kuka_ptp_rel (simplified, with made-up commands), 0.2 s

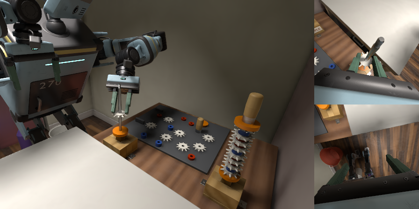R joints 147 45 -74 138 -54 98 -82, 291 -164 1007, 0 0 -100, 0 -100 0, 110. L joints 138 29 -101 114 -106 43 39, 525 -31 933, 39 -59 -71, -84 -55 0, 34. Torso joints 313. Base. Camera 903 -399 1208, -48 76 -43, 83 56 7

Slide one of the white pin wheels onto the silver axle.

L: PTP_REL {A1 -4.03, A2 -0.02, A3 -1.24, A4 0.36, A5 -6.22, A6 -1.06, A7 2.36}
L: GRIP(24.6)
